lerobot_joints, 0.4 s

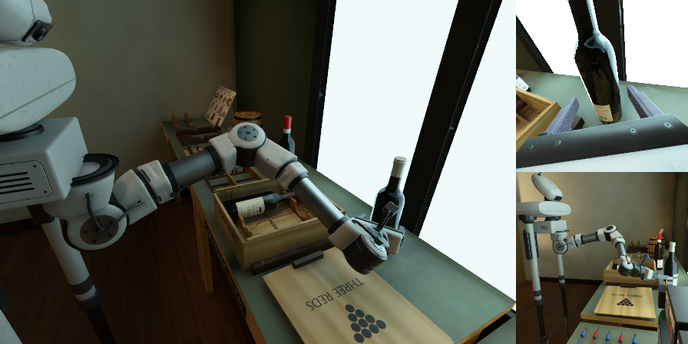R joints -17 105 117 93 145 93 -119, 913 -103 135, 81 52 -28, 54 -84 1, 88. Torso joints 553. Base. Camera 377 -508 576, 34 83 -44, 92 -38 1
{"j1.pos": -17.1, "j2.pos": 104.7, "j3.pos": 116.6, "j4.pos": 93.5, "j5.pos": 145.5, "j6.pos": 93.4, "j7.pos": -119.2, "grip.pos": 80, "t1.pos": 553.4, "forward.pos": 0.0, "left.pos": 0.0, "turn_left.pos": 0.0}

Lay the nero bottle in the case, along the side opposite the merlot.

{"j1.pos": -17.7, "j2.pos": 102.2, "j3.pos": 118.4, "j4.pos": 85.8, "j5.pos": 148.2, "j6.pos": 86.0, "j7.pos": -116.9, "grip.pos": 89, "t1.pos": 553.5, "forward.pos": 0.0, "left.pos": 0.0, "turn_left.pos": 0.0}
